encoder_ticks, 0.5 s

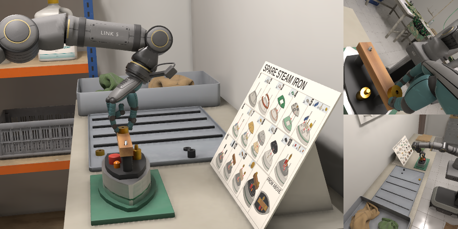R joints -23 62 -33 43 15 115 158, 507 44 149, 0 -1 -100, -94 -35 1, 11, tips 12 23 104, 13 55 106, 6 38 52. Torso joints 539. Base. Camera 453 -1154 467, 14 96 -24, 99 -15 -4
1792,2751,1676,2542,2217,3361,3847,11,12,23,104,13,55,106,6,38,52,539,0,0,2048

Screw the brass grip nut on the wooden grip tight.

1728,2696,1672,2646,2118,3267,3674,15,12,20,104,13,57,106,6,38,52,539,0,0,2048
